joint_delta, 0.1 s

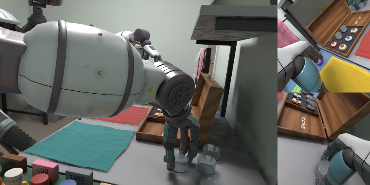R joints 129 69 -102 100 105 -46 -26, 752 -354 807, 0 0 -100, 65 76 0, 50, tips 21 23 154, 30 92 155, 6 93 155. L joints 102 77 -51 112 95 -70 -6, 678 376 967, 0 0 -100, -77 64 0, 119, tips 22 14 152, 30 -130 154, 6 -130 154. Torso joints 289. Camera 648 -844 1096, -3 98 -22, 100 5 6

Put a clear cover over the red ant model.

R500500500500500500500490t500503500i500493500m500494500
